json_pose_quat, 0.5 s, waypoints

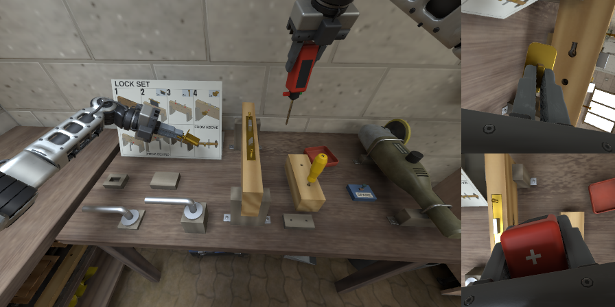R 583 -149 1202, 36 7 -93, 19 -98 0, 42. L 575 190 986, 14 -86 -49, -6 -50 87, 7. Base. Head 2 44. Camera 123 3 1342, 72 2 -69, 3 -100 0
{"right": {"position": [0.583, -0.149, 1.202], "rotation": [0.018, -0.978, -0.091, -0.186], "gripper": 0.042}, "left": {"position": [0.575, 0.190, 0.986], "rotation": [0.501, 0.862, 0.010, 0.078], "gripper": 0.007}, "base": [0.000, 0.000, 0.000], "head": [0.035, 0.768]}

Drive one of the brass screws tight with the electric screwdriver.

{"right": {"position": [0.627, -0.059, 1.239], "rotation": [0.038, -0.962, -0.195, -0.189], "gripper": 0.032}, "left": {"position": [0.575, 0.191, 0.986], "rotation": [0.502, 0.861, 0.009, 0.078], "gripper": 0.000}}
